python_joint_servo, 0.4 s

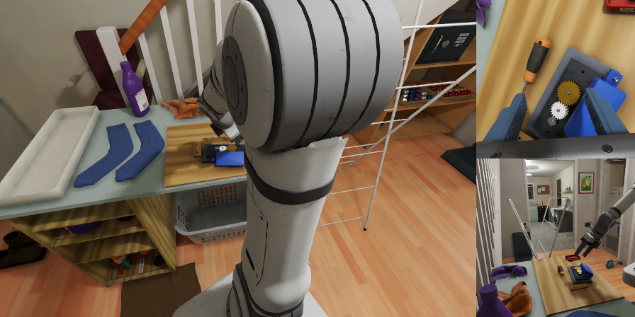R joints 15 0 127 -38 28 -75, 489 -182 123, 38 -41 -83, -92 -9 -38, 65. Torso joints 323. Camera -8 106 567, 60 -38 -70, -53 -85 0
arm.servo_j([0.260, 0.002, 2.220, -0.666, 0.496, -1.311])
arm.gripper.move(0.065)
torso.move(0.323)

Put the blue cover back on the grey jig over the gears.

arm.servo_j([0.331, 0.009, 2.166, -0.228, 0.605, -1.058])
